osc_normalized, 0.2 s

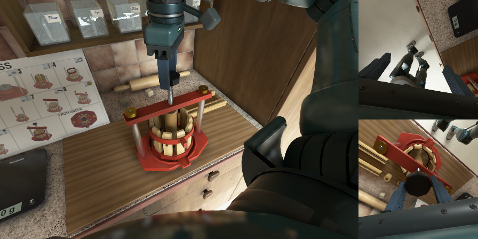R 388 -245 1204, 1 1 -100, -63 78 0, 51. L 283 282 1244, 0 0 -100, 65 -76 0, 110. Base. Head -38 45. Camera 95 -49 1410, 56 -44 -70, -61 -79 0

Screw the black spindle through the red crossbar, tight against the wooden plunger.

[-0.003, 0.002, -0.003, 0.002, 0.002, -0.648, 0.12, 0.000, 0.000, 0.000, 0.000, 0.000, 0.000, -1.00, 0.000, 0.000, 0.000, 0.000, 0.000]
